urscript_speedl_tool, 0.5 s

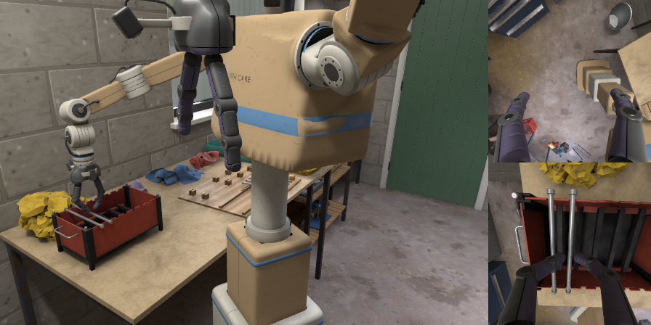R -480 516 1006, 0 100 0, 56 1 83, 13, tips 0 -15 146, 0 15 147. L -44 113 394, 0 100 0, -46 0 89, 126, tips 0 75 146, 0 -74 147. Base. Camera 672, 0 34 94, 100 -1 0

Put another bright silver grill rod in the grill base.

speedl(in_tool([-0.001, 0.001, -0.049, 0.00, 0.00, 0.00]), a=5) # right
rq_move(229) # right
set_thumb([0.000, 0.000, 0.000]) # right
set_index([0.000, 0.000, 0.000]) # right
speedl(in_tool([0.000, 0.000, 0.000, 0.00, 0.00, 0.00]), a=5) # left
rq_move(0) # left
set_thumb([0.000, 0.000, 0.000]) # left
set_index([0.000, 0.000, 0.000]) # left
set_base([0.000, 0.000, 0.000])
